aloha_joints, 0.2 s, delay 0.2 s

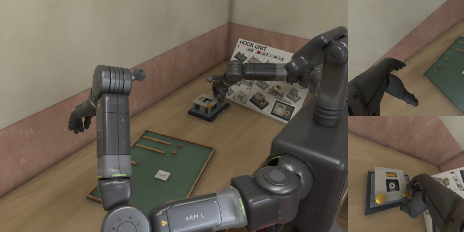R joints 76 62 -77 96 48 -76 71, 550 -397 64, 0 0 -100, 84 -55 0, 7, tips 17 32 106, 18 64 107, 7 45 64, -10 41 57, -21 40 52. L joints 88 57 -41 101 71 -106 33, 480 333 326, 0 0 -100, -100 0 0, 96, tips 15 12 123, 21 -106 124, 4 -106 125, -13 -107 122, -28 -104 102. Torso joints 288. Base. Camera -126 750 845, 53 -65 -55, -78 -63 -1
[1.534, 0.989, -0.714, 1.769, 1.235, -1.843, 0.568, 1.00, 0.015, 0.012, 0.123, 0.021, -0.106, 0.124, 0.004, -0.106, 0.125, -0.013, -0.107, 0.122, -0.028, -0.104, 0.102, 1.334, 1.076, -1.340, 1.673, 0.831, -1.324, 1.242, 0.08, 0.017, 0.032, 0.106, 0.018, 0.064, 0.107, 0.007, 0.045, 0.064, -0.010, 0.041, 0.057, -0.021, 0.040, 0.052, 0.288, 0.000, 0.000, 0.000]

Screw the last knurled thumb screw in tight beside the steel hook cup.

[1.532, 0.991, -0.713, 1.772, 1.236, -1.842, 0.569, 1.00, 0.015, 0.012, 0.123, 0.021, -0.106, 0.124, 0.004, -0.106, 0.125, -0.013, -0.107, 0.122, -0.028, -0.104, 0.102, 1.361, 0.926, -1.353, 1.571, 0.778, -1.667, 1.682, 0.00, 0.020, 0.052, 0.095, 0.022, 0.046, 0.097, 0.007, 0.045, 0.063, -0.010, 0.042, 0.056, -0.021, 0.041, 0.051, 0.288, 0.000, 0.000, 0.000]
